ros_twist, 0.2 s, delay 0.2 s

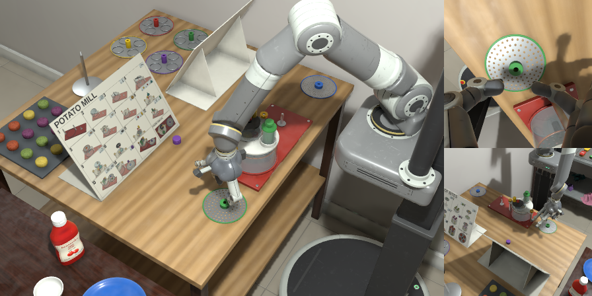R 432 289 77, 4 -3 -100, 87 -49 5, 40, tips 0 -33 158, 30 123 159, 0 30 160, -30 122 160. Camera -149 1188 1373, 38 -58 -72, -84 -55 0

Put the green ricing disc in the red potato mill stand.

twist: {linear: {x: -0.001, y: 0.000, z: -0.095}, angular: {x: 0.00, y: 0.00, z: 0.00}}
gripper: {position: 0.040}
thumb: {thumb_x: 0.000, thumb_y: 0.000, thumb_z: 0.000}
index: {index_x: 0.000, index_y: 0.000, index_z: 0.000}
middle: {middle_x: 0.000, middle_y: 0.000, middle_z: 0.000}
ring: {ring_x: 0.000, ring_y: 0.000, ring_z: 0.000}
